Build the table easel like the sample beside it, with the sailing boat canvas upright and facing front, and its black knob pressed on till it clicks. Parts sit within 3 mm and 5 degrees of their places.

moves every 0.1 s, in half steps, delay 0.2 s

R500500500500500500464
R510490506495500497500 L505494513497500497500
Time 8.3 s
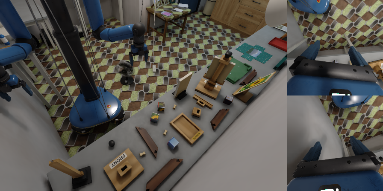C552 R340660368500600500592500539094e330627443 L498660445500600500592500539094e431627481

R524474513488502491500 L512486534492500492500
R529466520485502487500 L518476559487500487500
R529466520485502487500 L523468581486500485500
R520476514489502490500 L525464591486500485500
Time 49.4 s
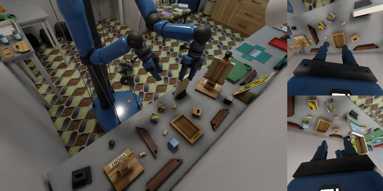C552 R528635389557581489518501598052e429627416 L562637386488597479593518533047e520597459

L515510529509468510500
L517512531509466510500
L519512528509466512500
L519512528507466513500
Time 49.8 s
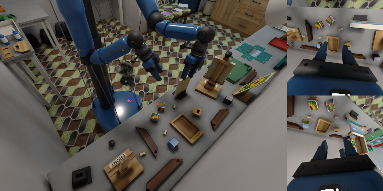C552 R528635389557581489518501598052e429627416 L565640392484597483579523557047e522597462

L519512528507466511500
L521514528507466511500
L521512528507466511500
L521512530507466511500
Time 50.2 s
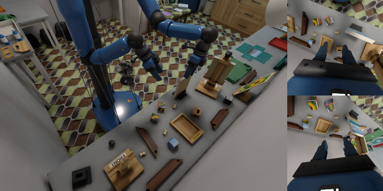C552 R528635389557581489518500598052e429627416 L570643399480597483559526577047e525597465

L519512530507466511500
L521512530507466511500
L521512530507468511500
L521510530507466511500
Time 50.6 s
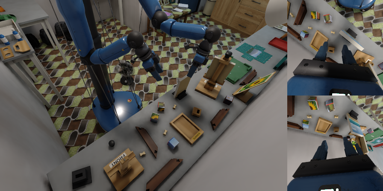C552 R528635389557581489518501598052e429627416 L574646405476596482534525590047e528598468

L521510530507466511500
L522510532507466511500
L522508532507466511500
L522508532507466511500
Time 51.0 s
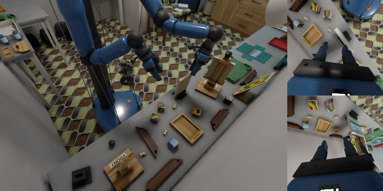C552 R528635389557581489518500598052e429627416 L579648412473594480507522597047e531598472

L521506530507466511500
L519506530505468513500
L520506532505468513500
L519506530507466513500
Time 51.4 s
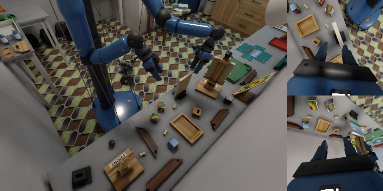C552 R528635389557581489518501598052e429627416 L584650419470593477480517596047e535597476

L517506529507466513500
L515508527507468513500
L510510524507468513500
L506512519505468513500
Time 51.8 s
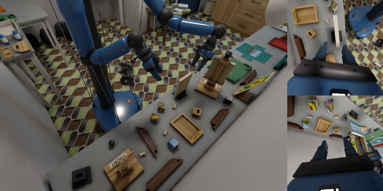C552 R528635389557581489518501598052e429627416 L588652426467591474455509589047e537597479

L500512510505474513500
L499510502502482510500
L498504500501492504500
L498502500
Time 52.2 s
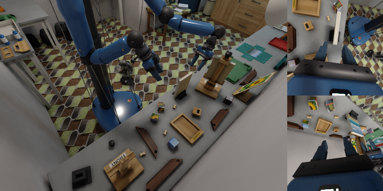C552 R528635389557581489518501598052e429627416 L589654428464588470437501578047e539597482

hold
L500500500500500500500
hold
L498500500
L493512497
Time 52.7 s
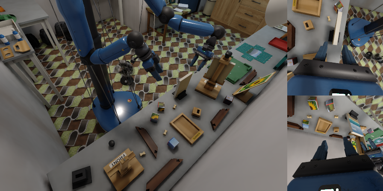C552 R528635389557581489518501598052e429627416 L588655428464588470437500577047e539597482

L486528493
L481542488
L480546484500500500461
L483538488
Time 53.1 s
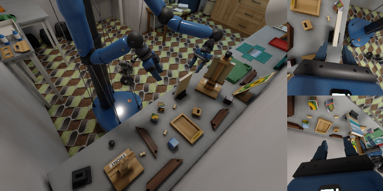C552 R528635389557581489518501598052e429627416 L586660427464588470437500577047e537598481

L490524492
L495512497
hold
L500500500
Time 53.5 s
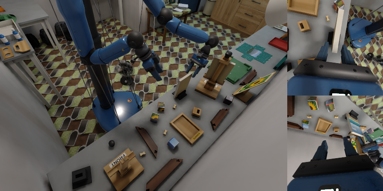C552 R528635389557581489518501598052e429627416 L583666425463588470437500577028e536598480

hold
hold
L500484500
L500468500
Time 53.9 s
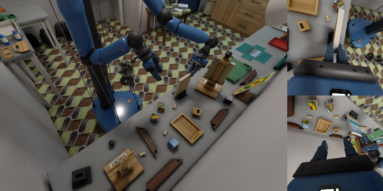C552 R528635389557581489518501598052e429627416 L583666425463588470437500577015e536598480

L498450500500498500500
L493436497500494500500
L478428485500490502500
L460428470503486503500
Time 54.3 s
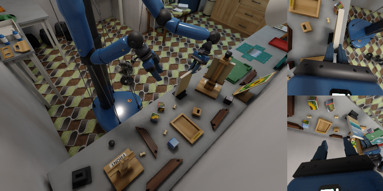C552 R528635389557581489518501598052e429627416 L583656424465588469435500576015e534601481

L445438459503484503500
L437452451503482503500
L430462446501482506500
L432468448501484504500
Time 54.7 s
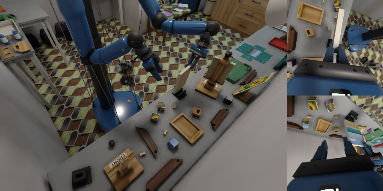C552 R528635389557581489518501598052e429627416 L572643416467589467426497567015e526606479

L446476461501486504500
L463484474501488504500
L482492486500492502500
L495496495
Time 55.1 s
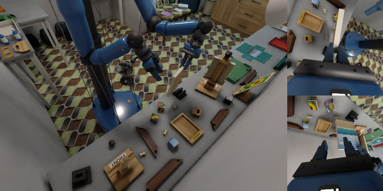C552 R528635389557581489518500598052e429627416 L560637407469588465419495558015e520609477

hold
hold
hold
B501497493
B502492480
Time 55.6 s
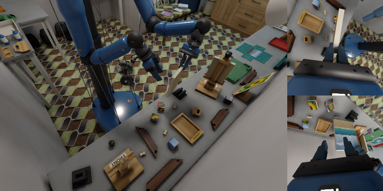C552 R528635389557581489518501598052e429627416 L559637406469588464418494557015e519609477

B504485466
B505480454
B506475443
B507472435
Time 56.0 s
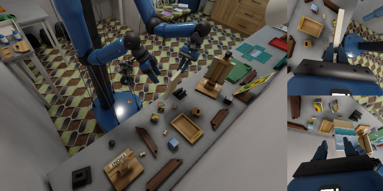C552 R521634379556581484525501597052e422627411 L554637394466588466423495563015e518609463

B508470431
B507470429
B507471430
B506472434
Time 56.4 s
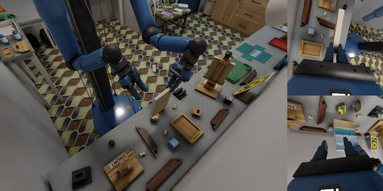C552 R496635349552582474544500590052e406627402 L531637357460588474437494578015e511609433

B506475440
B505479449
B505484460
B503489473
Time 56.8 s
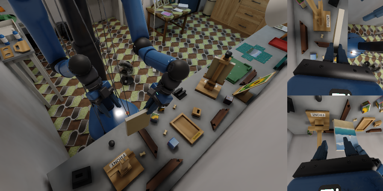C552 R467635328546581464561500579052e390627398 L503637329456588483454494588015e499609408

L505498505499500502500 B502495487
hold
hold
hold
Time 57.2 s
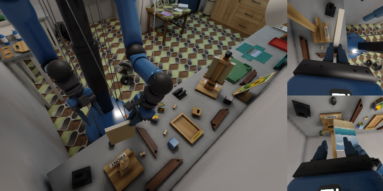C552 R456635322543581461566500575052e386627397 L492637320455588486460494592015e495609402

hold
hold
hold
hold
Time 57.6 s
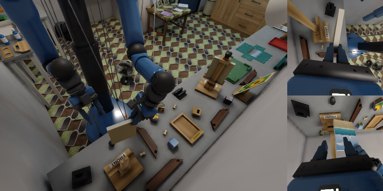C552 R457635323543581461566501575052e386627397 L493637321454588485460495591015e495609402

hold
hold
L498490484502492501500
L495482460504484501500
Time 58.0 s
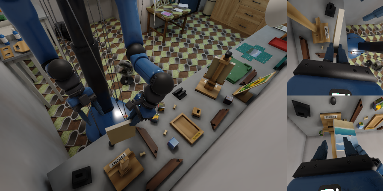C552 R457635322543581461566500575052e386627397 L492637321455588485460494591015e495609402

L491474434505480503500
L491472418505478503500
L499480414505476503500
L504492421503478503500
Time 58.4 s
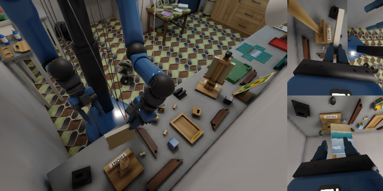C552 R457635322543581461566501575052e386627397 L491633310455588483449490586015e496601392

L509504442502482501500
L513512466500488502500
L509510486500494502500
hold
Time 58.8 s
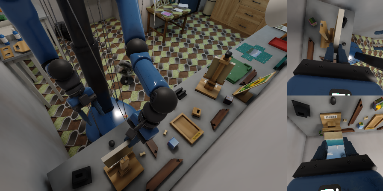C552 R457635322543581461566501575052e386627397 L492632295456588480438487577015e497591383

L502498500
hold
L500500500
L501506496498500500500
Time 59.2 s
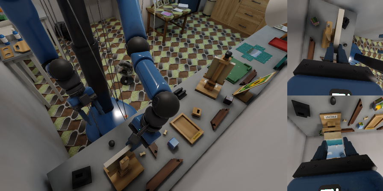C552 R457635322543581461566501575052e386627397 L493633294456587479436486576015e498590383

L504512493
L506514492
L504516493
L501514496
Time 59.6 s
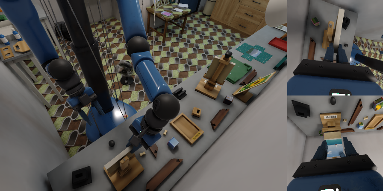C552 R457635322543581461566501575052e386627397 L494636293456587478437487576015e498588382

L498510500
L499506502
hold
hold
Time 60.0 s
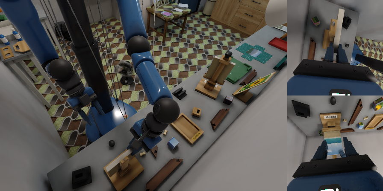C552 R457635322543581461566500575052e386627397 L494639292456587478436487576015e498588382

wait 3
L498496500
hold
hold
L500500500
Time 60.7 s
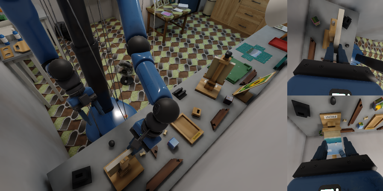C552 R457635322543581461566501575052e386627397 L494638292456587478437487576015e498588382

hold
L500500500
L500502500
L500504502
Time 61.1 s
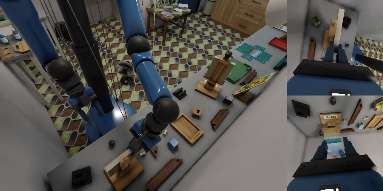C552 R457635322543581461566501575052e386627397 L494639292456587478436487576015e498588382

L500504502
L500504500
hold
L500502500
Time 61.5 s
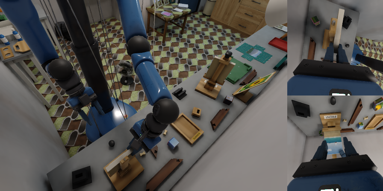C552 R457635322543581461566501575052e386627397 L494639292456587478437487576015e498588382

hold
hold
hold
R499524504500504500504 L500502500500500500523
